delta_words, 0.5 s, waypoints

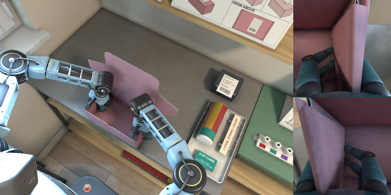R 38 920 315, 9 98 -19, -84 17 52, 6, tips 18 -12 129, 19 10 128, -19 11 128, -19 -11 128. L -192 915 462, -31 95 6, -79 -29 55, 5, tips 19 -4 129, 19 -25 129, -19 -25 129, -19 -3 128. Base. Camera 940, 5 88 48, 100 -5 0

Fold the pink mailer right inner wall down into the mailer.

R right 3 up 8 tipaway 2 tipleft 4 close 6t500502499i500493498m500495499r500504498 L left 1 down 2 away 3 tipaway 0 close 5t500493496i500515496m500512497r500490494
